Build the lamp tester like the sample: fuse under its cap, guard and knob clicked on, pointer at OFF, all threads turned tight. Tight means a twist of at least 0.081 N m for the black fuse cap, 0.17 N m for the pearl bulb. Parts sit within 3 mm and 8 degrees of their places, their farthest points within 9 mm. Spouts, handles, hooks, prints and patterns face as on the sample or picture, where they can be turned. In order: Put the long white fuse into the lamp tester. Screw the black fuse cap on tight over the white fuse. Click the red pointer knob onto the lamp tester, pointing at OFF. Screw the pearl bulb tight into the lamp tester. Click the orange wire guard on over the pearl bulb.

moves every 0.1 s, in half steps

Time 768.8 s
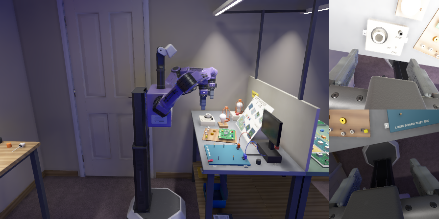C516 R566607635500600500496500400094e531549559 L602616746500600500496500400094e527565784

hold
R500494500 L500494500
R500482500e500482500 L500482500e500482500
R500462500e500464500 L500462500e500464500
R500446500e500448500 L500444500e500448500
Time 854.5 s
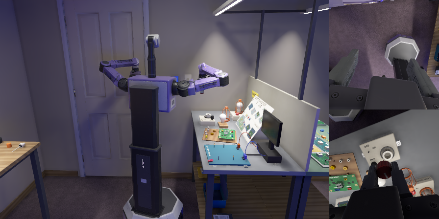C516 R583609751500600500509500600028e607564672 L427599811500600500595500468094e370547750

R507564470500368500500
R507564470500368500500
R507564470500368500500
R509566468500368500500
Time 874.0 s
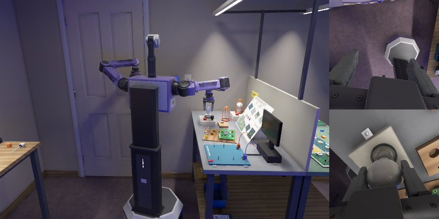C516 R598649750500600500591500459062e608571670 L428599811500600500595500468094e370547750

R500500500500590500500
R500500500501612502500
R500500500501626502500e502514496
R498500501500632500500
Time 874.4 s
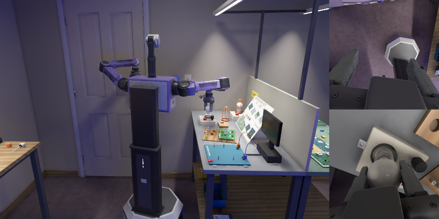C516 R598650750500600500550500413057e608572670 L428599811500600500595500468094e370547750

R498500501501632502500
R498502501501632502500
R498502501501632502500
R498502501502632499500
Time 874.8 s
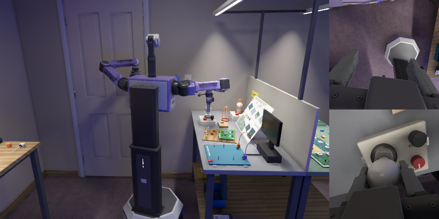C516 R598650750500600500474499403057e609573670 L428599811500600500595500468094e370547750

R498502501502632499500
R498502501502632499500
R497502502502632499500
R497502502502632499500
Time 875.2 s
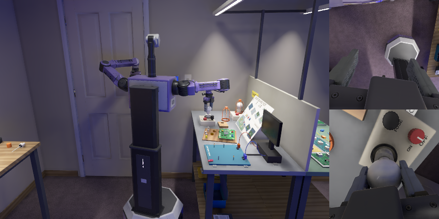C516 R598650750500600499414500450057e609574670 L428599811500600500595500468094e370547750

R498502501502632499500
R498502501502634499500
R500502503502634499500
R500502503502632499500
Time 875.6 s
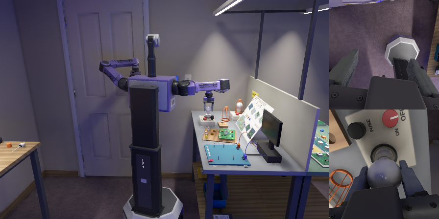C516 R598650750500600500403500526057e609575670 L428599811500600500595500468094e370547750

R500502503500632500500e502514499
R500502503500632500500
R498502501500632500500
R498502501500632500500
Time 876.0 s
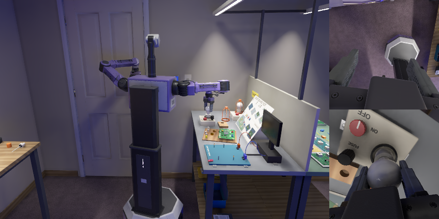C516 R598650750500600500450500586057e609576669 L427599811500600500595500468094e370547750

R498502501500632500500
R500502500500634500500
R500502500500632500500
R500502500500632500500
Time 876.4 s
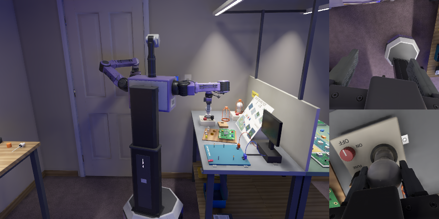C516 R598650750500600500526500597057e609577669 L427599811500600500595500468094e370547750

R500502500500632500500
R500502500500634500500
R500502500500634500500
R500502500500630500500
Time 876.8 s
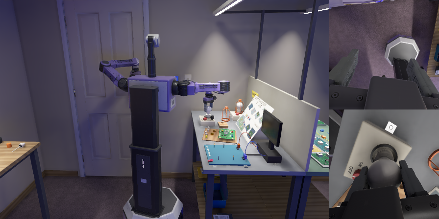C516 R598650750500600500586500550057e609577669 L427599811500600500595500468094e370547750

R500502500500612500500
R498502501500590500500
R498502501500556500500
hold
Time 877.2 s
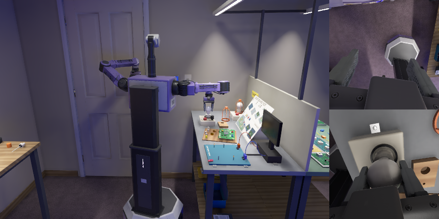C516 R598650750500600500600500495057e609578669 L428599811500600500595500468094e370547750

hold
hold
hold
R498502501500472500508
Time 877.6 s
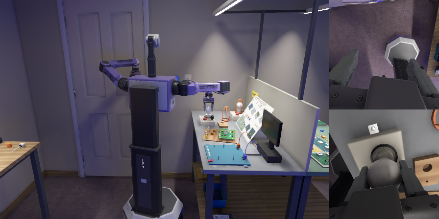C516 R598650750500600500600500491057e609578669 L428599811500600500595500468094e370547750

R498502501500440500500
R498500501500404500500
R500498500500380500500
R500498497500368500500
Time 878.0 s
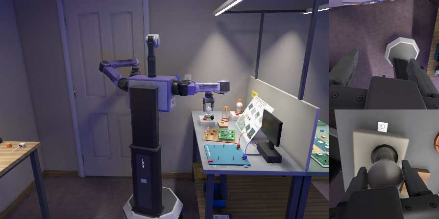C516 R598651751500600500593500537065e609577669 L427599811500600500595500468094e370547750

R502498499500362500500e500500497
R502500499500362500500
R500500500500360500500
R500500500500360500500
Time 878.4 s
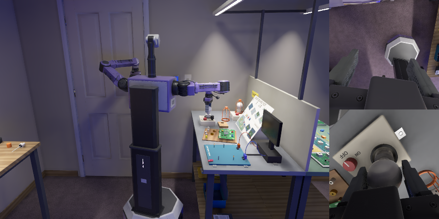C516 R598650750500600500546500589065e609577669 L427599811500600500595500468094e370547750

R500500500500360500500
R500500500500360500500
R500500500500360500500
R500498500500360500500
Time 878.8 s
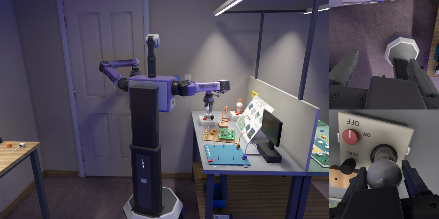C516 R598651750500600500466500594065e609576670 L427599811500600500595500468094e370547750

R500498500500362500500
R500498500502362499500
R500500500502362499500e500500500
R500500500500360500500
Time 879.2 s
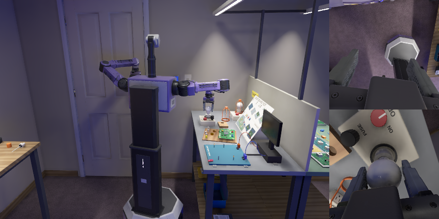C516 R598650750500600500408500539065e609575670 L428599811500600500595500468094e370547750

R500500500500360500500
R500500500500360500500
R500500500500360500500
R499500498500360500500
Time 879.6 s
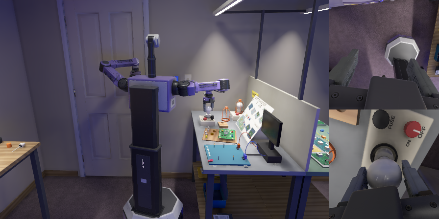C516 R598650750500600500414500449065e609574670 L428599811500600500595500468094e370547750

R500498500500362500500
R500500500500362500500
R500500500500360500500e500500500
R500500500500360500500
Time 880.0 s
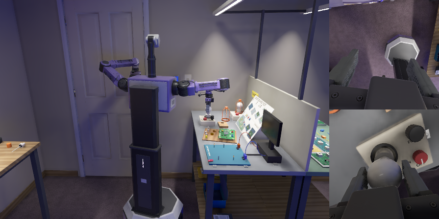C516 R598650750500600500468500405065e608573670 L427599811500600500595500468094e370547750

R500500500500360500500
R500498500500360500500
R500500500500364500500
R500500500500382500500
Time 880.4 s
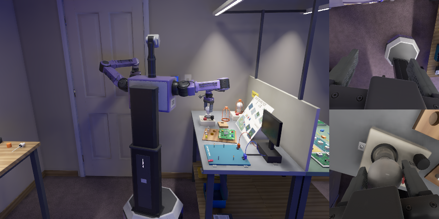C516 R598650751500600500549500413065e608572670 L428599811500600500595500468094e370547750

R500500500500406500500
R502498499500442500500
hold
R500500500500492500500
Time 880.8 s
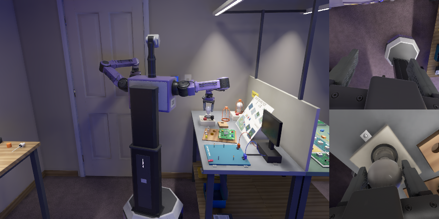C516 R598650750499600500586501450065e608572670 L428599811500600500595500468094e370547750

hold
hold
R500500500500500500490
hold
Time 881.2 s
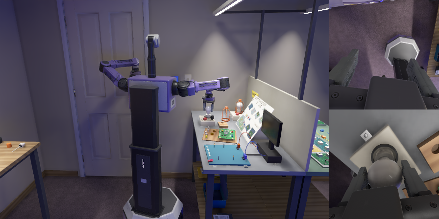C516 R598650751500600500587500450057e608572670 L428599811500600500595500468094e370547750

hold
hold
R497500500500504500500
R497500500500526500500
R497500500500554500500
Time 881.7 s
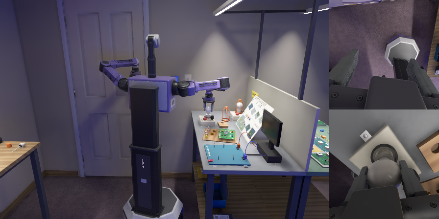C516 R598650751500600500586500449057e608572670 L428599811500600500595500468094e370547750

R497500500500588500500
R497500500500610500500 L497500500
R497500500500626500500
R497500500500630500500
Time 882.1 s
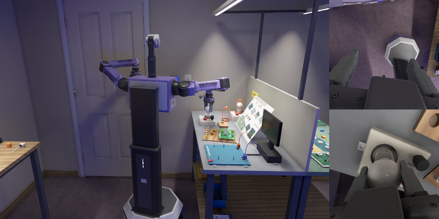C516 R598650750500600500551500414057e608572670 L428599811500600500595500468094e370547750

R497500500500632500500e502514499
R496500501500632500500
R496500501500632500500
R497500502500632500500
